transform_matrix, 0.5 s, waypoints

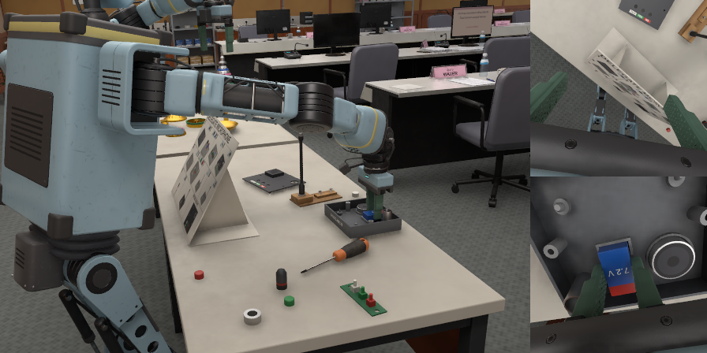R 568 -431 33, 0 0 -100, 47 88 0, 29. L 481 90 464, 0 0 -100, 0 -100 0, 110. Base. Camera -567 -1171 608, 66 68 -33, 71 -71 -4
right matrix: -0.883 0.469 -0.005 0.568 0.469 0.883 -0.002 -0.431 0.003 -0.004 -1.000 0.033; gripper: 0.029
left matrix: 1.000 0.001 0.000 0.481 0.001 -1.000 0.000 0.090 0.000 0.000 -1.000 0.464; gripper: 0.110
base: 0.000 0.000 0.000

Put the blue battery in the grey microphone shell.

right matrix: -0.883 0.470 -0.005 0.568 0.470 0.883 -0.002 -0.431 0.003 -0.004 -1.000 0.019; gripper: 0.000
left matrix: 1.000 0.002 0.000 0.481 0.002 -1.000 0.000 0.091 0.000 0.000 -1.000 0.464
